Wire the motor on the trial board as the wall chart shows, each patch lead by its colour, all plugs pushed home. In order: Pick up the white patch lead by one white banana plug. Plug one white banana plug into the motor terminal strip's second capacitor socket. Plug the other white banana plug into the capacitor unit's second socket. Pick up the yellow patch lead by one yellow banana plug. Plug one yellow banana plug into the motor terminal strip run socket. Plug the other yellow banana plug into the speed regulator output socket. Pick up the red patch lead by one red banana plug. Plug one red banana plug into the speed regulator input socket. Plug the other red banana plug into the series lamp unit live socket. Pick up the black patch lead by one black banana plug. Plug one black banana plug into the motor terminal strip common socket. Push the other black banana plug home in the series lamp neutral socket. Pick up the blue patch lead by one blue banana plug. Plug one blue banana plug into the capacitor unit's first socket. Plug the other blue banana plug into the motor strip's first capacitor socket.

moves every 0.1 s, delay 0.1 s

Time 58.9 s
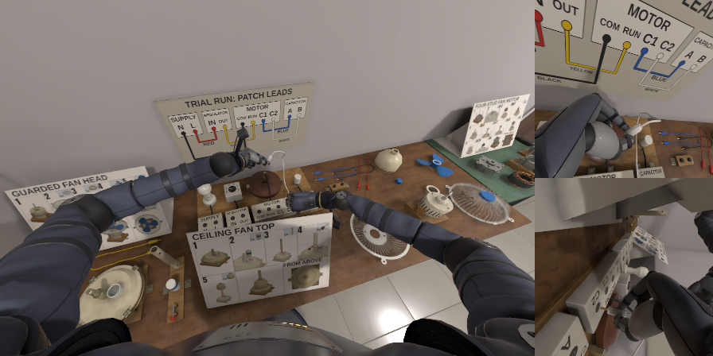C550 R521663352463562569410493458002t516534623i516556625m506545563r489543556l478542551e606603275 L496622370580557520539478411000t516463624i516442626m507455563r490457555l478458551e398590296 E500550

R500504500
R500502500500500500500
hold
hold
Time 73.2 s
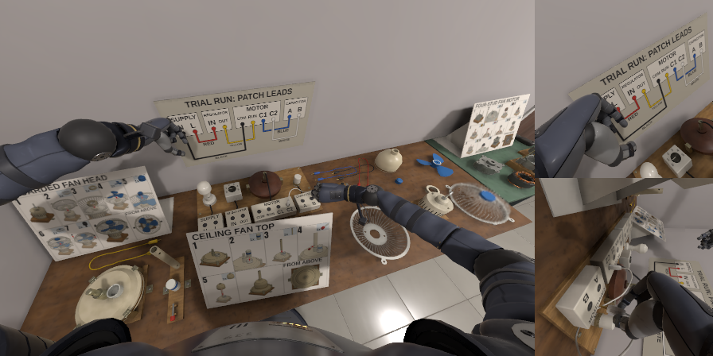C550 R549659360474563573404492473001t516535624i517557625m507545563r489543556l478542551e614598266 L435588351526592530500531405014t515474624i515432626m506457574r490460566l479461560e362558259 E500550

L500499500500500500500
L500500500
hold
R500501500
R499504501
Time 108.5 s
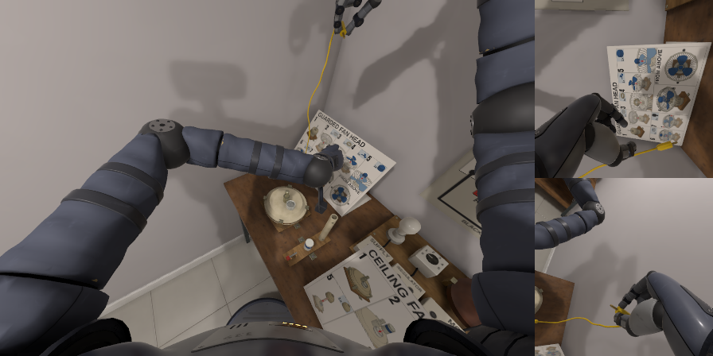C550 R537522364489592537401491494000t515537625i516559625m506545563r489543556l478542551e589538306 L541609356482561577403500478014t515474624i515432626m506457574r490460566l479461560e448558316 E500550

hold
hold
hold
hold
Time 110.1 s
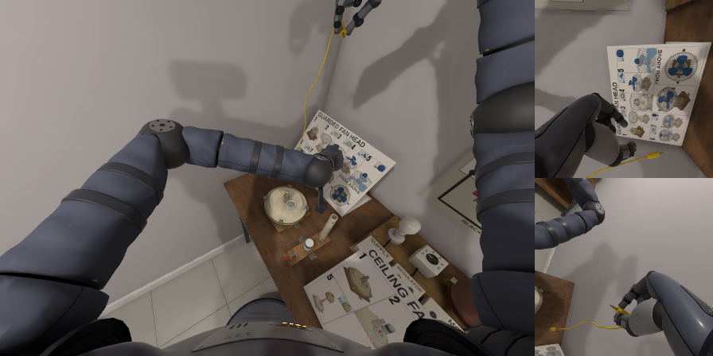C550 R537522364489592537401491494000t515537625i516559625m506545563r489543556l478542551e589538306 L541609356482561577403500478014t515474624i515432626m506457574r490460566l479461560e448558316 E500550

hold
hold
hold
hold
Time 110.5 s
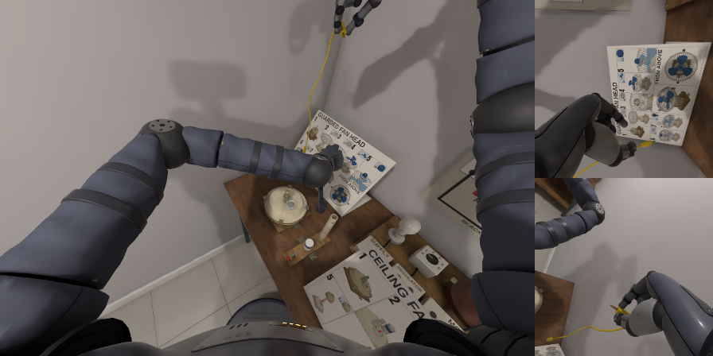C550 R537522364489592537401490494000t515537625i516559625m506545563r489543556l478542551e589538306 L541609356482561577403500478014t515474624i515432626m506457574r490460566l479461560e448558316 E500550

hold
hold
hold
hold
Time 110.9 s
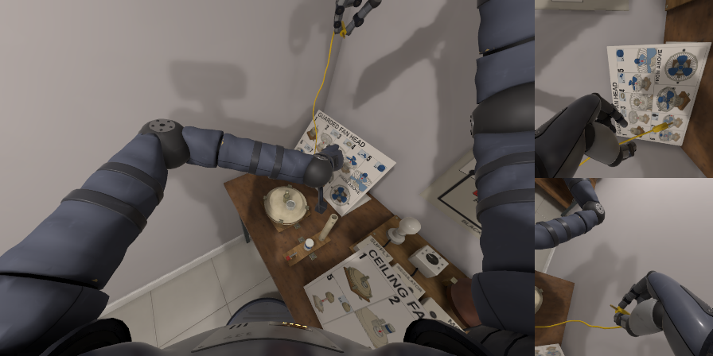C550 R537522364489592537401491494000t515537625i516559625m506545563r489543556l478542551e589538306 L541609356482561577403500478014t515474624i515432626m506457574r490460566l479461560e448558316 E500550

hold
hold
hold
hold
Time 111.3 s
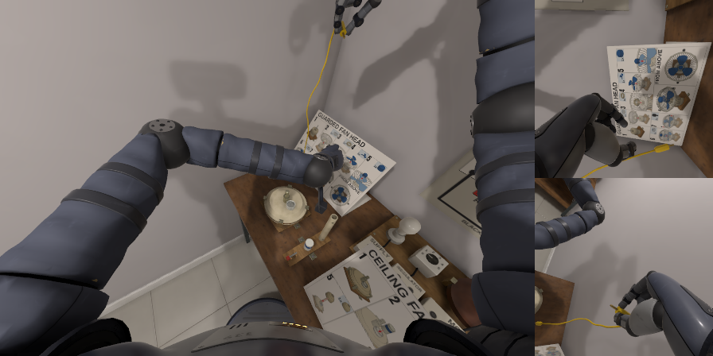C550 R537522364489592537401490494000t515537625i516559625m506545563r489543556l478542551e589538306 L541609356482561577403500478014t515474624i515432626m506457574r490460566l479461560e448558316 E500550

hold
hold
hold
hold
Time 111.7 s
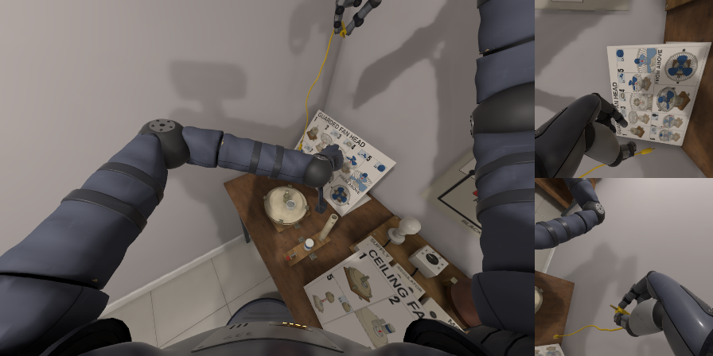C550 R537522364489592537401490494000t515537625i516559625m506545563r489543556l478542551e589538306 L541609356482561577403500478014t515474624i515432626m506457574r490460566l479461560e448558316 E500550

hold
hold
hold
hold
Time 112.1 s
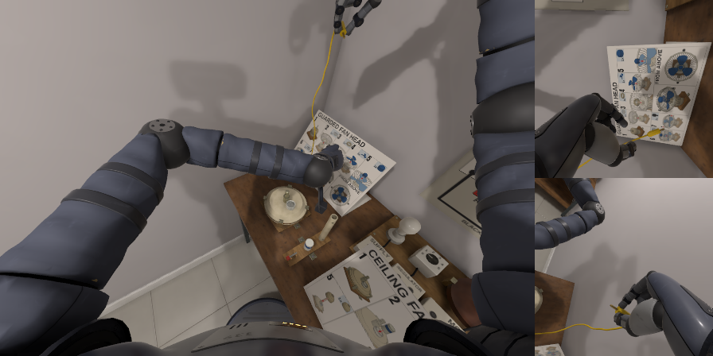C550 R537522364489592537401491494000t515537625i516559625m506545563r489543556l478542551e589538306 L541609356482561577403500478014t515474624i515432626m506457574r490460566l479461560e448558316 E500550

hold
hold
Rt503518493i503484494
hold
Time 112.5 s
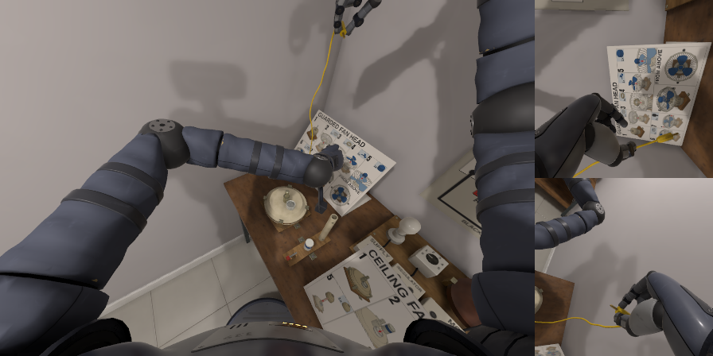C550 R537522364489592537401491494000t515537625i516559625m506545563r489543556l478542551e589538306 L541609356482561577403500478014t515474624i515432626m506457574r490460566l479461560e448558316 E500550

hold
hold
hold
hold
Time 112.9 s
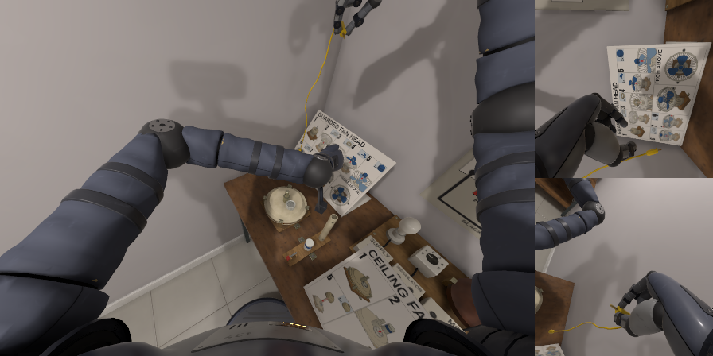C550 R537522364489592537401491494000t515538624i516559625m506545563r489543556l478542551e589538306 L541609356482561577403500478014t515474624i515432626m506457574r490460566l479461560e448558316 E500550

hold
hold
hold
hold
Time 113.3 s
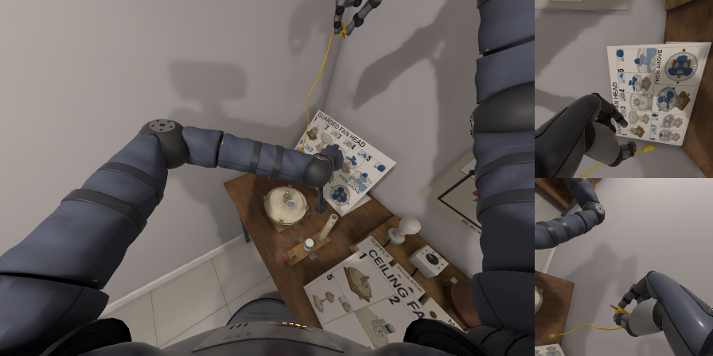C550 R537522364489592537401490494000t515538624i516559625m506545563r489543556l478542551e589538306 L541609356482561577403500478014t515474624i515432626m506457574r490460566l479461560e448558316 E500550

hold
hold
hold
hold
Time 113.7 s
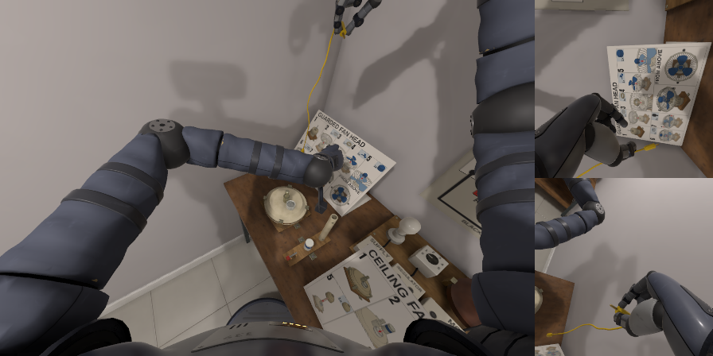C550 R537522364489592537401491494000t515538624i516559625m506545563r489543556l478542551e589538306 L541609356482561577403500478014t515474624i515432626m506457574r490460566l479461560e448558316 E500550

hold
hold
hold
hold
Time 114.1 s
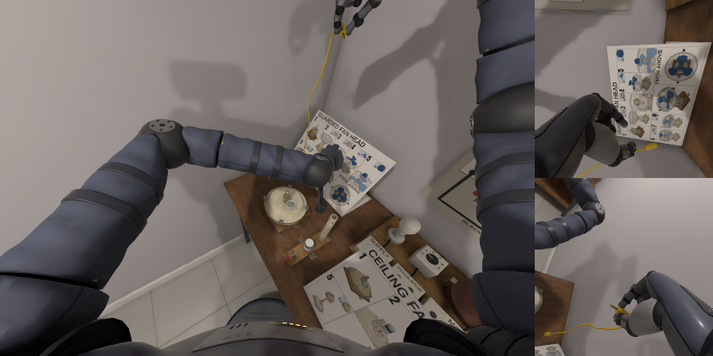C550 R537522364489592537401491494000t515538624i516559625m506545563r489543556l478542551e589538306 L541609356482561577403500478014t515474624i515432626m506457574r490460566l479461560e448558316 E500550

hold
hold
hold
hold
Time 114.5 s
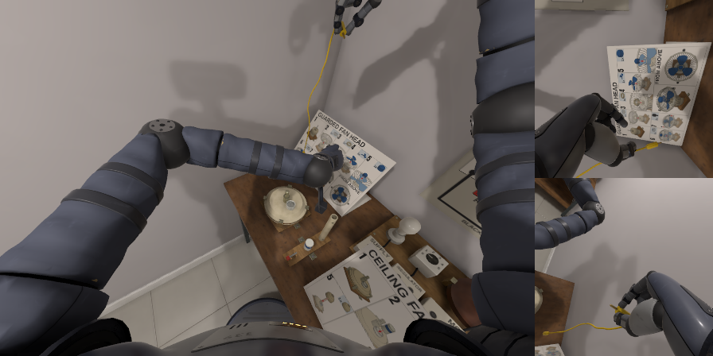C550 R537522364489592537401491494000t515538624i516559625m506545563r489543556l478542551e589538306 L541609356482561577403500478014t515474624i515432626m506457574r490460566l479461560e448558316 E500550

hold
hold
hold
hold
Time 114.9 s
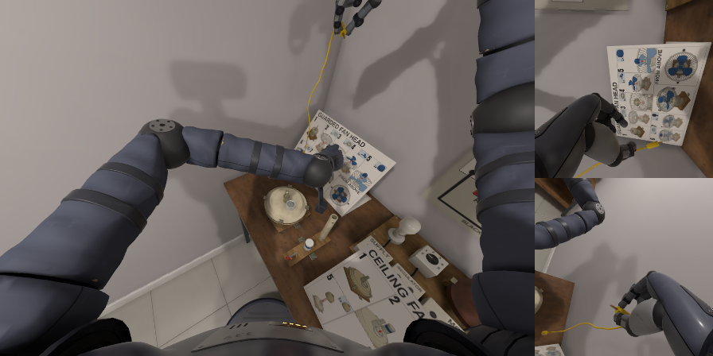C550 R537522364489592537401491494000t515538624i516559625m506545563r489543556l478542551e589538306 L541609356482561577403500478014t515474624i515432626m506457574r490460566l479461560e448558316 E500550

hold
hold
hold
hold
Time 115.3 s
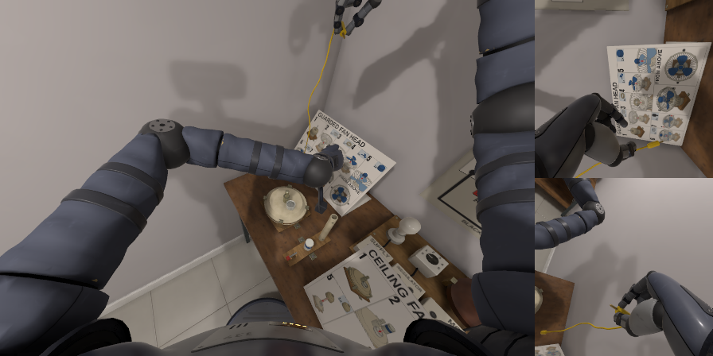C550 R537522364489592537401491494000t515538624i516559625m506545563r489543556l478542551e589538306 L541609356482561577403500478014t515474624i515432626m506457574r490460566l479461560e448558316 E500550

hold
hold
hold
hold
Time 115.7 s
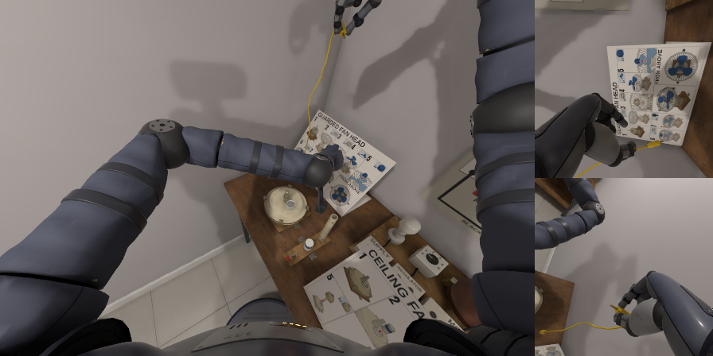C550 R537522364489592537401491494000t515538624i516559625m506545563r489543556l478542551e589538306 L541609356482561577403500478014t515474624i515432626m506457574r490460566l479461560e448558316 E500550

hold
hold
hold
hold
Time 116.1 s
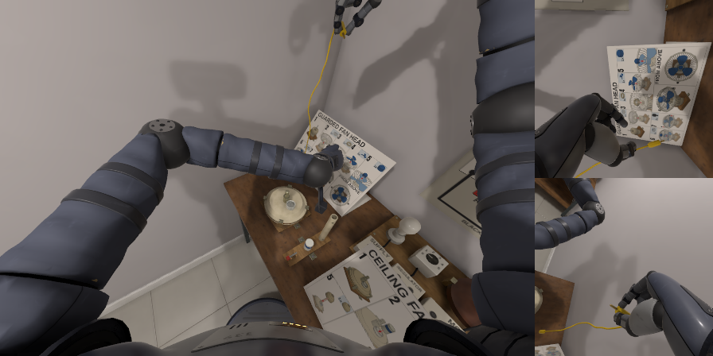C550 R537522364489592537401491494000t515538624i516559625m506545563r489543556l478542551e589538306 L541609356482561577403500478014t515474624i515432626m506457574r490460566l479461560e448558316 E500550

hold
hold
hold
hold
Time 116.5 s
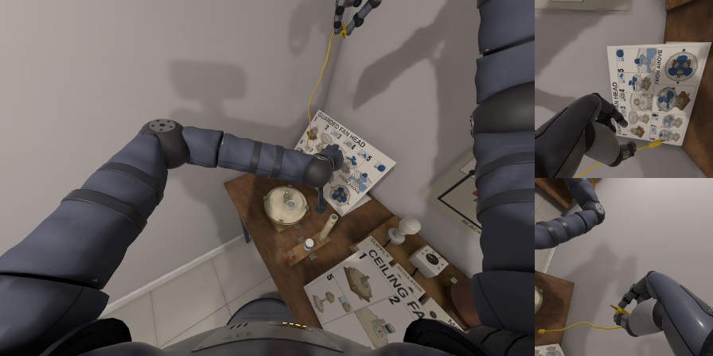C550 R537522364489592537401491494000t515538624i516559625m506545563r489543556l478542551e589538306 L541609356482561577403500478014t515474624i515432626m506457574r490460566l479461560e448558316 E500550

hold
hold
hold
hold
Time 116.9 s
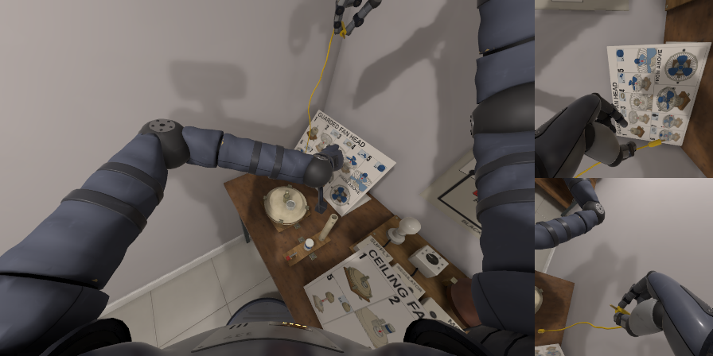C550 R537522364489592537401491494000t515538624i516559625m506545563r489543556l478542551e589538306 L541609356482561577403500478014t515474624i515432626m506457574r490460566l479461560e448558316 E500550

hold
hold
hold
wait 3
Rt504518493
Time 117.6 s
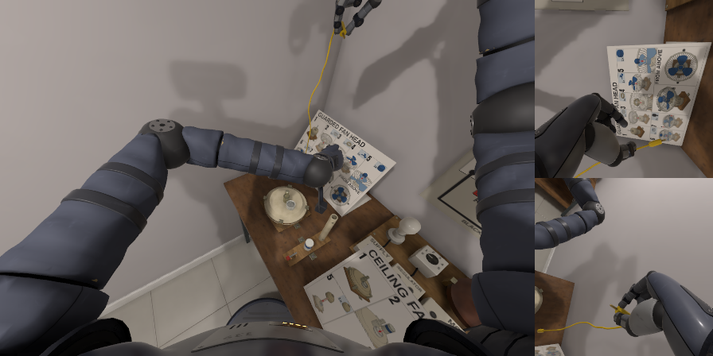C550 R537522364489592537401491494000t515538624i516559625m506545563r489543556l478542551e589538306 L541609356482561577403500478014t515474624i515432626m506457574r490460566l479461560e448558316 E500550

hold
hold
hold
hold
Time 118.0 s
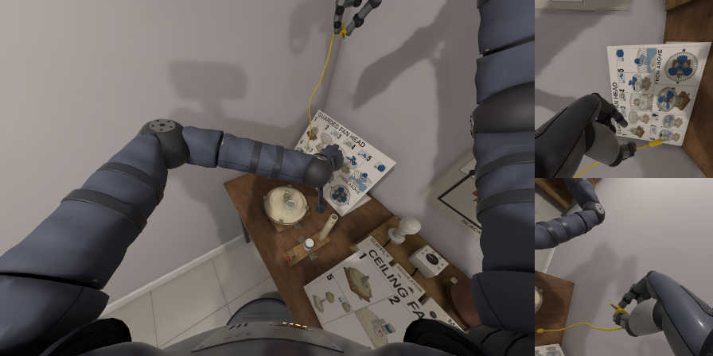C550 R537522364489592537401490494000t517538624i516559625m506545563r489543556l478542551e589538306 L541609356482561577403500478014t515474624i515432626m506457574r490460566l479461560e448558316 E500550

hold
hold
hold
hold
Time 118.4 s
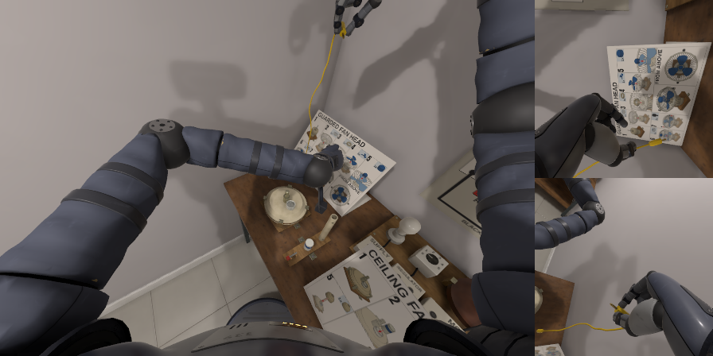C550 R537522364489592537401490494000t517538624i516559625m506545563r489543556l478542551e589538306 L541609356482561577403500478014t515474624i515432626m506457574r490460566l479461560e448558316 E500550

Rt501517493
hold
hold
hold
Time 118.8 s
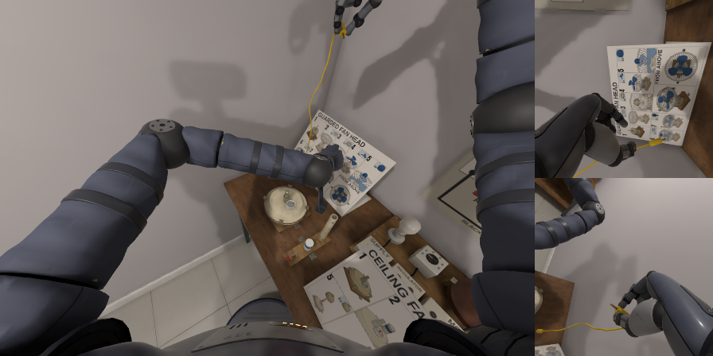C550 R537522364489592537401491494000t517538624i516559625m506545563r489543556l478542551e589538306 L541609356482561577403500478014t515474624i515432626m506457574r490460566l479461560e448558316 E500550

hold
hold
hold
hold
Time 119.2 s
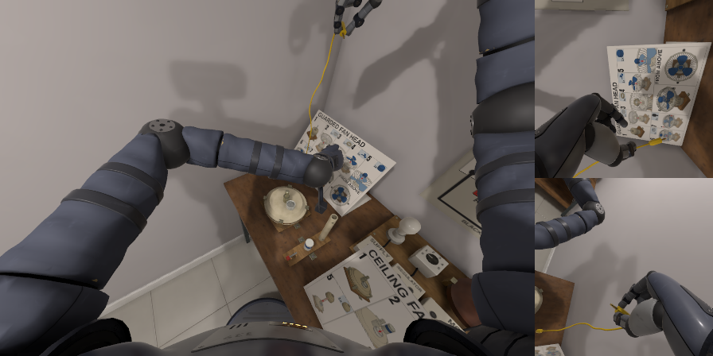C550 R537522364489592537401491494000t516538624i516559625m506545563r489543556l478542551e589538306 L541609356482561577403500478014t515474624i515432626m506457574r490460566l479461560e448558316 E500550

hold
hold
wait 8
L498508503501505498500
L495517507503509495500
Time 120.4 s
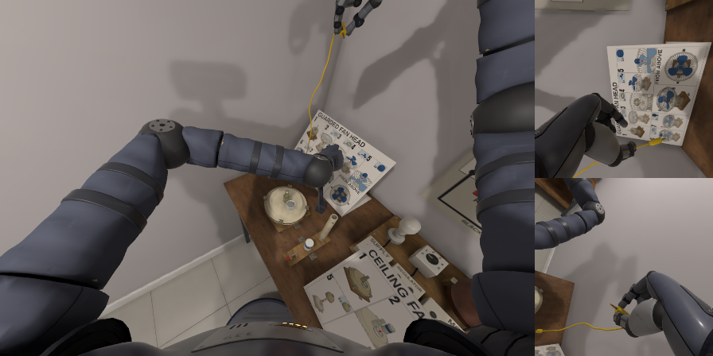C550 R537522364489592537401490494000t516538624i516559625m506545563r489543556l478542551e589538306 L541609356482561577403500478014t515474624i515432626m506457574r490460566l479461560e448558316 E500550

L490524511505513493500
L486528513506518492500
L481528514505522494500
L478525513504525497500
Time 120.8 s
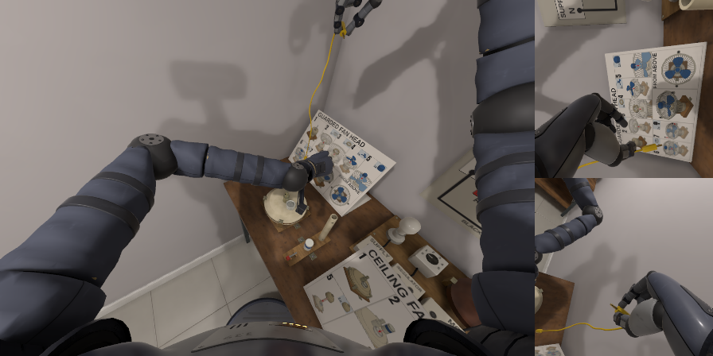C550 R537522364489592537401490494000t516538624i516559625m506545563r489543556l478542551e588538306 L539618360503557582401510497014t515474624i515433626m506457574r490460566l479461560e436568315 E500550

L479519513502526502500
L482513513499525506500
L488506514497522508500
L494503513497517509500
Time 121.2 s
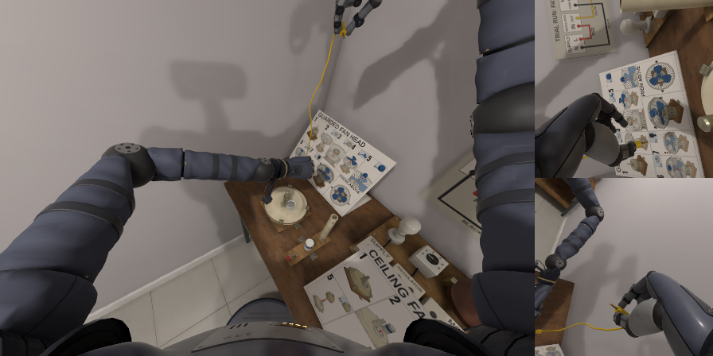C550 R537522364489592537401491494000t516538624i516559625m506545563r489543556l478542551e589538306 L532627366533555577406508534014t515474624i515433626m506457574r490460566l479461560e425569314 E500550

L500500512497512508500
L503499511498509506500
hold
L500500502499501501500
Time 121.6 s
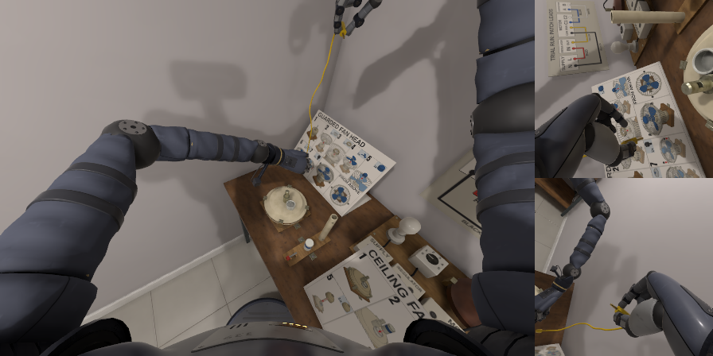C550 R537522364489592537401491494000t516538624i516559625m506545563r489543556l478542551e588538306 L531628371541562567415499553014t515474624i515433626m506457574r490460566l479461560e433558316 E500550

Rt500518494i502483494 L499500500
hold
hold
hold
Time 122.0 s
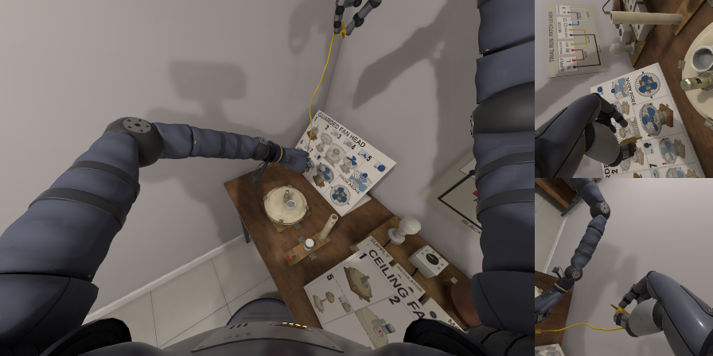C550 R537522364489592537401491494000t515538624i516560625m506545563r489543556l478542551e589538306 L531628371541563566416499553014t515474624i515433626m506457574r490460566l479461560e434557316 E500550

hold
hold
hold
hold
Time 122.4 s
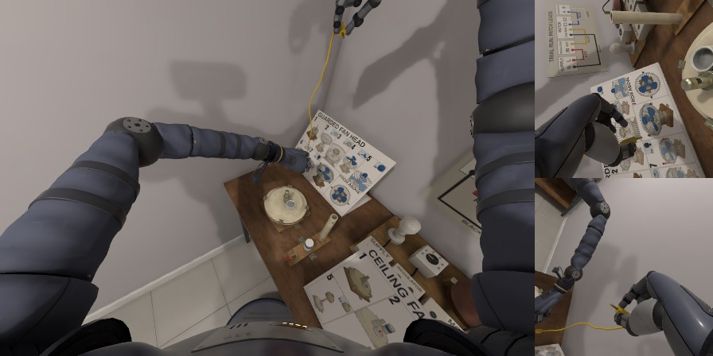C550 R537522364489592537401491494000t515538624i515560626m506545563r489543556l478542551e589538306 L531628371541563566415499553014t515474624i515433626m506457574r490460566l479461560e434557316 E500550

hold
L504499506499500500500
L507498511497500500500
L509499513497500500500
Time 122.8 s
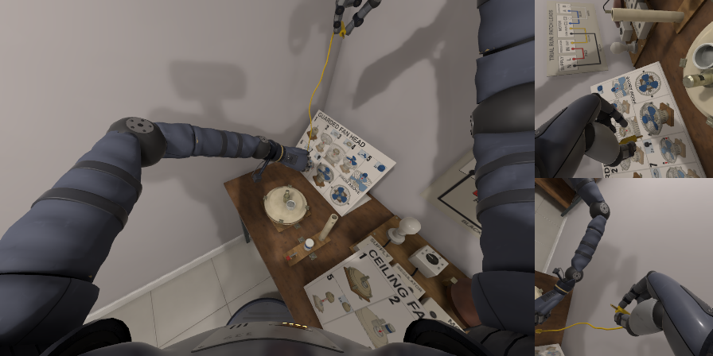C550 R537522364489592537401491494000t515538624i515560626m506545563r489543556l478542551e589538306 L532628373541564565415500553014t515474624i515433626m506457574r490460566l479461560e435557317 E500550

L509499513498500500500
L508500511498500500500
L506500510
L503500506
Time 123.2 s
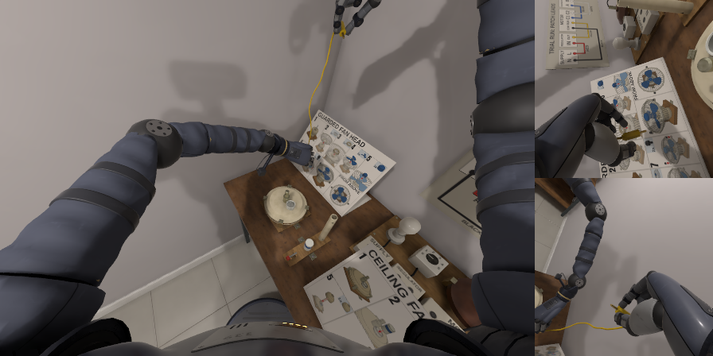C550 R537522364489592537401491494000t515538624i515560626m506545563r489543556l478542551e588538306 L535628378541566563415502553014t515474624i515433626m506457574r490460566l479461560e443558316 E500550

hold
hold
Lt500496500i500506500
Lt500495500
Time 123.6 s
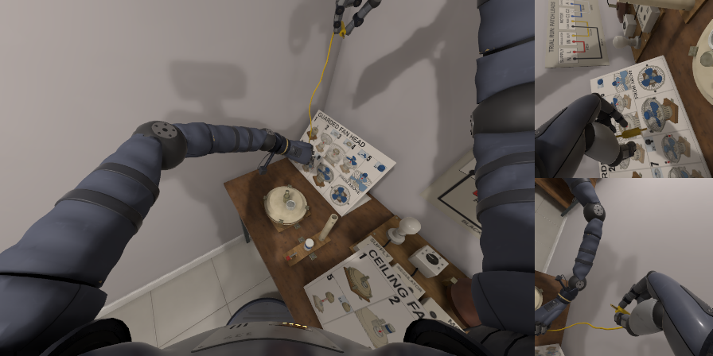C550 R537522364489592537401491494000t515538624i515560626m506545563r489543556l478542551e589538306 L536628379541566563415502553014t515474624i515433626m506457574r490460566l479461560e445559316 E500550

Li500507500
Lt500496500i501507500
Lt500496500i501507500
Lt500496500i501507499
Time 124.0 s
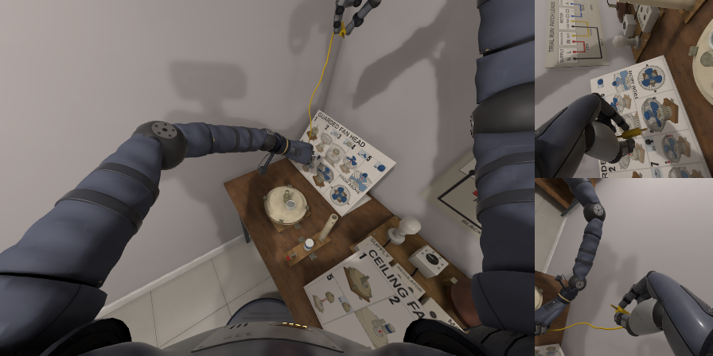C550 R537522364489592537401490494000t515538624i515560626m506545563r489543556l478542551e589538306 L536628379541566563415502553004t515468624i516441626m506457574r490460566l479461560e445559316 E500550

Lt500496499i501506498
Lt501489497i502513496m500500498r500500498l500500498
Lt502483494i503518493m500500497r500500497
Lt502481493i503519492m500500497l501500497
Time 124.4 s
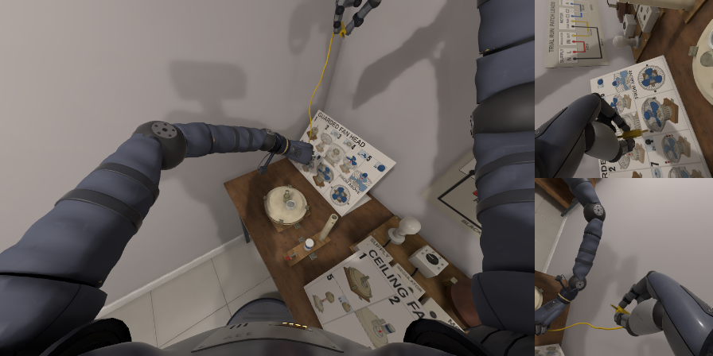C550 R537522364489592537401491494000t515538624i515560626m506545563r489543556l478542551e589538306 L536628379541566563415502553003t515468625i516444626m506457573r490460565l479461559e445559316 E500550

Li503519492m500500497r500500497
Lt502482494m500500497r500500497l501499498
Lm500500497l500500498
Lm500500497r500500497l500500498
